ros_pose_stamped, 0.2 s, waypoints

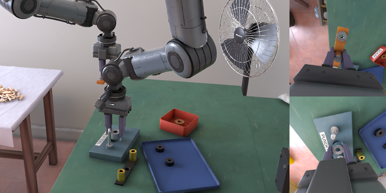R 286 -53 57, 0 0 -100, 1 -100 0, 35. L 524 72 146, 0 0 -100, 0 -100 0, 25. Base. Camera -756 -457 702, 87 26 -42, 30 -95 3
right_pose: {position: {x: 0.2859, y: -0.0530, z: 0.0569}, orientation: {x: -1.000, y: -0.004, z: 0.000, w: 0.001}}
right_gripper: {position: 0.0348}
left_pose: {position: {x: 0.5237, y: 0.0717, z: 0.1463}, orientation: {x: -1.000, y: -0.001, z: -0.001, w: 0.001}}
left_gripper: {position: 0.0255}
base: {forward: 0.0000, left: 0.0000, turn_left: 0.000}

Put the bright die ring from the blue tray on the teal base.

right_pose: {position: {x: 0.2862, y: -0.0521, z: 0.0529}, orientation: {x: -1.000, y: -0.003, z: 0.000, w: 0.001}}
right_gripper: {position: 0.0233}
left_pose: {position: {x: 0.5242, y: 0.0717, z: 0.1477}, orientation: {x: -1.000, y: -0.002, z: -0.001, w: 0.000}}
left_gripper: {position: 0.0151}
